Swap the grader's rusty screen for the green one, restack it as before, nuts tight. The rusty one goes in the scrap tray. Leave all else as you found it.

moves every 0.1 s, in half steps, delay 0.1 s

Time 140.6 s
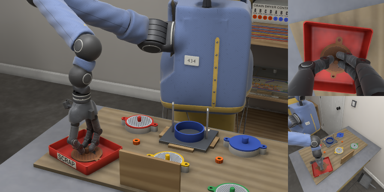C525 R449713602500600500563500578009t500482676i515510676m485517678e403596697

Rt500492500m500509500
Ri500509501m500508500
R502494501t500498500i500505501
R502482501
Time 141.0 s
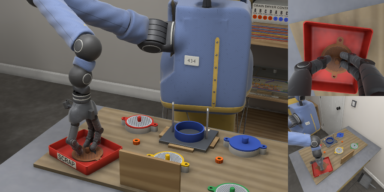C525 R449713602500600500563500578028t500474676i515522677m485527678e403596697

R506468501m500498500
R521454493t500501500m500497500
R539446484500498500500m500496500
R565446472e544468463
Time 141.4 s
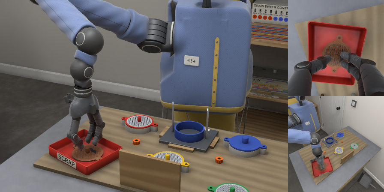C525 R453704600500600500562500578027t500475676i515523678m485525678e406592696

R586452463502496500500e558466449
R595458457500494500500e562472442
R596464454500494500500e562478440
R598470456500494500500e564482439
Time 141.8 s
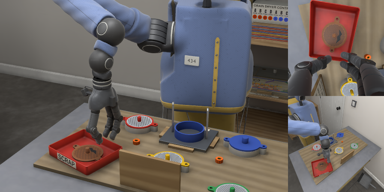C525 R470696592500600500560500580026t500475676i515523678m485523678e416586687

R598472456500494500500e566486441
R598474456500494498500e569490444
R598478456498494499500e571490446
R600480455498494500500
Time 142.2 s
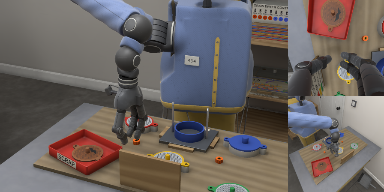C525 R494690581500600501556499583026t500475676i515523678m485523678e436580672

R600482455498494500500
R600486455500494498500
R600488455500494498500e582502447
R600492455e589502450
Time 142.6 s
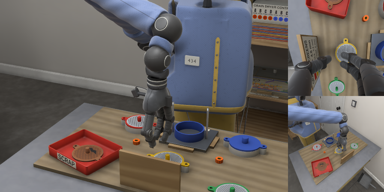C525 R513687571500600501553499585026t500475676i515523678m485523678e450580662

R602494455498496500500
R600500455498494500500
R600504455498494499500
R600510455500494498500
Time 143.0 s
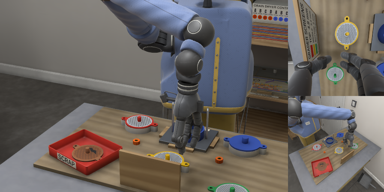C525 R536687561500600501549500587026t500475676i515523678m485523678e471580652

R596516456500494500500e598526456
R596530456498494500500e597532458
R589540460498494500500e587542461
R573556468498494499500e567552461
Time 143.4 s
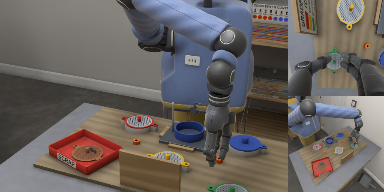C525 R559694550500600501545499590026t500475676i515523678m485523678e497588640

R552564477498496499500
R528554489
R512536497498498500500
R502514501
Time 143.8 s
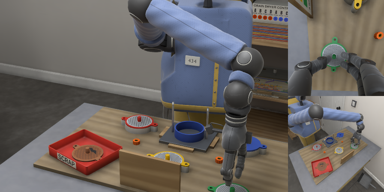C525 R566705546500600501543499590026t500475676i515523678m485523678e503595636

hold
hold
hold
R499504496
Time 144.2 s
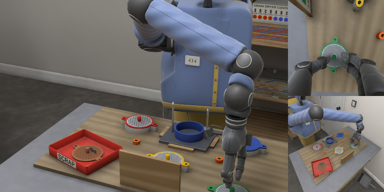C525 R566706546500600500542500591026t500475676i515523678m485523678e503596635

R498512492500498500500
R499518494
R500522498
R500520502
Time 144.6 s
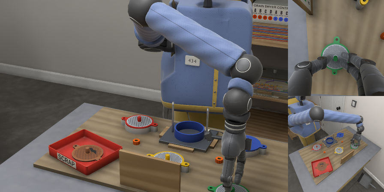C525 R566710544500600501541500591026t500475676i515523678m485523678e503599634

R502516501
R502508501
hold
hold
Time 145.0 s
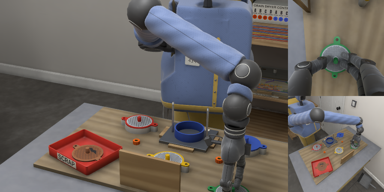C525 R566713545500600500541500591026t500475676i515523678m485523678e503600633

hold
Rt500504500i500496500m500496500
hold
Rt500504500i500496500m500496500
Rt500504500i500496500m500495500
Rt500504500i500496500
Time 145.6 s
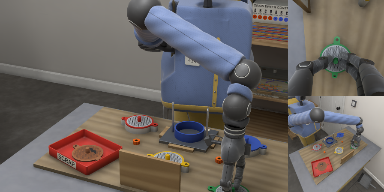C525 R566713545500600500541500591018t500479676i515520678m485520678e503600633

Rt500504500i500496500m500495500
Rt500504500i500496500m500495500
Rt500504500i500496500m500495500
Rt500499500i500496500m500501500
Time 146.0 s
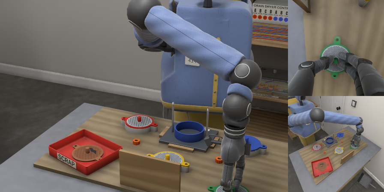C525 R566713545500600500541500591010t500483677i515515678m485515678e503600633

Rt500499500i500496501m500501500
Ri500496500
Ri500495500
Rt500503499i500499499m500497499
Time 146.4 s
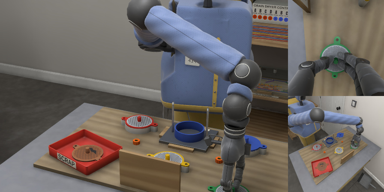C525 R566713545500600500541500591008t500483677i515511678m485516679e503600633

Rt500506498i500498498m500495498
Rt500507498i500498498m500494498
hold
Rm500494498
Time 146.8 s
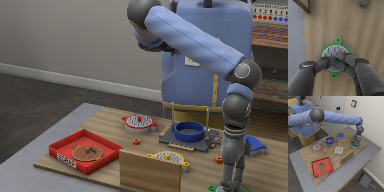C525 R566713545500600500541500591004t500485676i515507676m485515678e503600633

hold
Ri500499500
R502490501
R502478501
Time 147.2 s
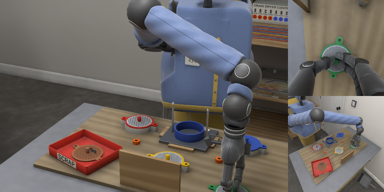C525 R566713545500600500541500591003t500486676i515506676m485515678e503600633

R498460511
R494440528
R489428548500498500500e466450531
R481430568500496500500e451444536
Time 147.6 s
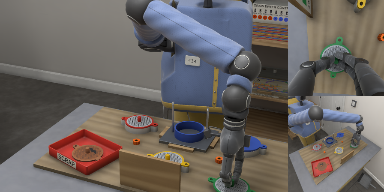C525 R565703548500600500541500591003t500486676i515506676m485515678e498591638

R476436582500496500500e440450539
R476444588e436456540
R474450590502498500500
R475454592502496500500
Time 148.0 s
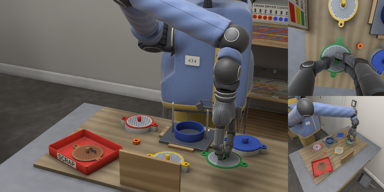C525 R559690566500600499539501592003t500486676i515506676m485515678e482580648

R473458595
R474460597502498501500
R474464597502496501500e443472545
R474468597e444468550
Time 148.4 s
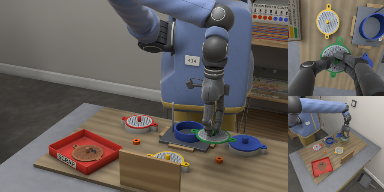C525 R554683584500600499537501593003t500486676i515506676m485515678e471575656

R474470597504498499500e456454564
R472472599504496499500e457456568
R473474601e448474558
R473480601502498501500e442488549
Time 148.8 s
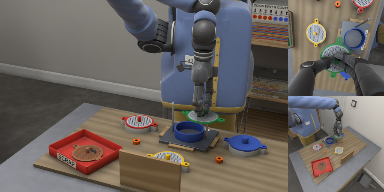C525 R547676606500600499535501594003t500486676i515506676m485515678e459565670

R473488595502498501500e447494544
R477498584e452500538
R484506563502498500500e462506523
R492514537
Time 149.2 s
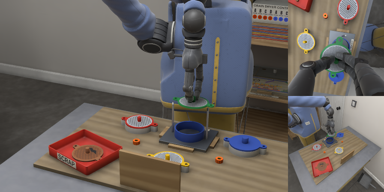C525 R541674628500600499534501594003t500486676i515506676m485515678e446563682

R499512515
R503506503
hold
hold
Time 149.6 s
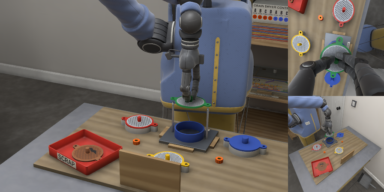C525 R540676631500600499533500594003t500486676i515506676m485515678e445564682

R502502501502498500500
R502506501502496501500
R502510501
R502512501500498500500
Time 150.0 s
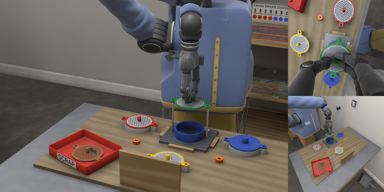C525 R540678631500600501531499595003t500486676i515506676m485515678e445564681

R502514501
R502518501
R502532501
R502546501e497522478
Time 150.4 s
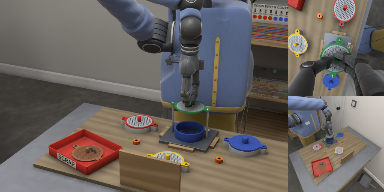C525 R540682631500600501531499595002t500486676i515506676m485515678e445566679

R502556501e498526474
R502558501e497530472
R503554503
R501548504
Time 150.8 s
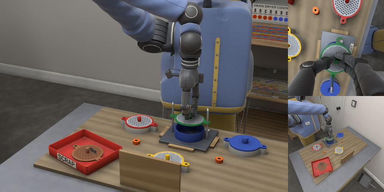C525 R540696631500600501531499595002t500486676i515506676m485515678e445573672

R500534502
R502518501
Rm500493497
hold
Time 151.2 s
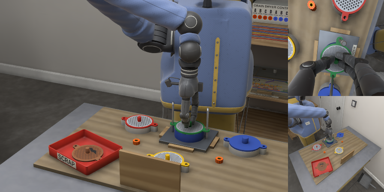C525 R540702631500600501531499595002t500486676i515506676m485515678e445576669

hold
R502500501t500503499m500495499
Rt500501500m500498500
Rt500499500i500501500m500501500
Rt500498500i500503500m500502500
Rt500497500i500504500m500504500
Rt500495500i500505500m500505500
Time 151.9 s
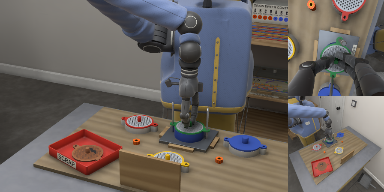C525 R540702631500600501531499595006t500484677i515507676m485516678e445576669

Rt500487500i500516501m500512500
Rt500481500i500524502m500519500
Rt500476500i500529502m500524500
R500488502t500474500i500531501m500527500
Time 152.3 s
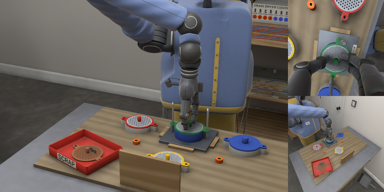C525 R540702631500600501531499595046t500464677i515530678m485535678e445576669

R500476502t500473500i500530500m500528500
R498462490t500473500i500530500m500528500e496482517
R492452473498502500500t500479499i500523499m500521499
R481458447500504500500t500487499
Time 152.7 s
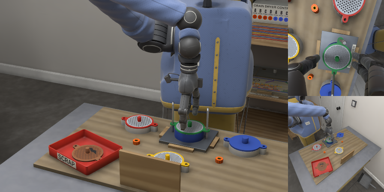C525 R539696629500600500531499595105t500436677i515562679m485564679e445574671

R469478421500506500500e498504499
R463498404500506502500t500498500e505512485
R462508402499506502500i500501500e507518478
R461516405498506500500e508524473
